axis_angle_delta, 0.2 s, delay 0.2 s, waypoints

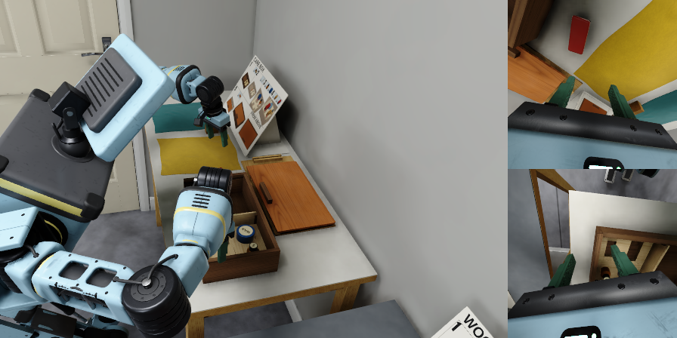R 462 -133 146, 1 0 -100, -48 87 0, 66. L 495 403 142, 15 14 -98, -64 77 1, 63. Base. Camera 422 -872 920, 14 81 -58, 99 -11 7

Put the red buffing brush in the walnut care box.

right position: 0.0 0.1 -0.1; rotation: -0.43 0.89 0.15 0.1
left position: 0.0 0.0 -0.1; rotation: -0.30 -0.70 -0.65 0.1
base: -3.7 -2.6 -4.5
